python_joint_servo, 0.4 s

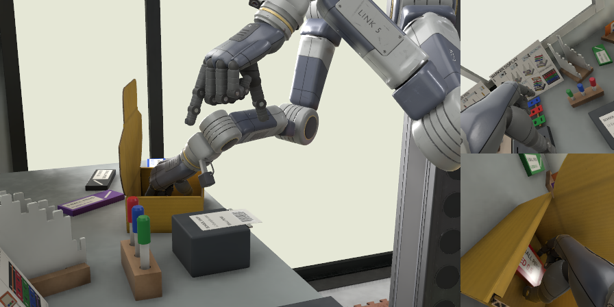R joints -30 26 -12 67 -40 -86 42, 503 -60 19, -8 -46 -88, 99 -17 0, 43, tips 15 7 124, 15 86 125, 6 43 73, -10 41 64, -22 40 57. L joints 70 58 -54 117 46 -101 32, 451 340 296, 4 -3 -100, -97 -26 -3, 72, tips 15 12 123, 15 -105 124, 6 -43 75, -10 -40 66, -21 -39 60. Torso joints 586. Base. Camera 614 1130 444, -20 -95 -25, -98 20 0
right.servo_j([-0.530, 0.446, -0.201, 1.175, -0.695, -1.508, 0.729])
right.gripper.move(0.043)
right.move_thumb(0.015, 0.007, 0.124)
right.move_index(0.015, 0.086, 0.125)
right.move_middle(0.006, 0.043, 0.073)
right.move_ring(-0.010, 0.041, 0.064)
right.move_little(-0.022, 0.040, 0.057)
left.servo_j([1.227, 1.017, -0.941, 2.049, 0.805, -1.758, 0.566])
left.gripper.move(0.072)
left.move_thumb(0.015, 0.012, 0.123)
left.move_index(0.015, -0.105, 0.124)
left.move_middle(0.006, -0.043, 0.075)
left.move_ring(-0.010, -0.040, 0.066)
left.move_little(-0.021, -0.039, 0.060)
torso.move(0.586)
base.move(0.000, 0.000, 0.000)

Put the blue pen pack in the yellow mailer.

right.servo_j([-0.527, 0.446, -0.200, 1.211, -0.694, -1.533, 0.703])
right.gripper.move(0.046)
right.move_thumb(0.015, 0.005, 0.124)
right.move_index(0.015, 0.089, 0.125)
right.move_ring(-0.010, 0.041, 0.066)
right.move_little(-0.021, 0.040, 0.059)
left.move_index(0.016, -0.106, 0.124)
